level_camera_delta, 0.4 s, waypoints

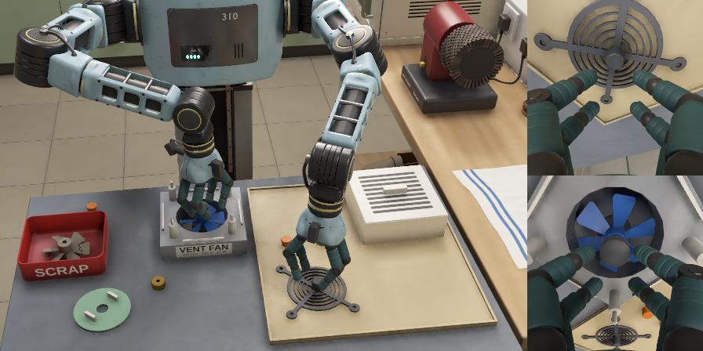R -109 905 1081, 7 100 -5, 61 0 79, 35, tips 19 -26 131, 19 26 131, -19 22 130, -19 -21 130. L 96 912 901, -9 98 -18, 89 0 -46, 32, tips 19 24 131, 19 -24 131, -19 -24 131, -19 24 131. Base. Camera 977, 0 61 79, 100 0 0

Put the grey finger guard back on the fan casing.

R503500517500382500504t500498500i500502499m500505501r500495501 L500500500500500500501t500500500i500500500m500500500r500500500 B500500500
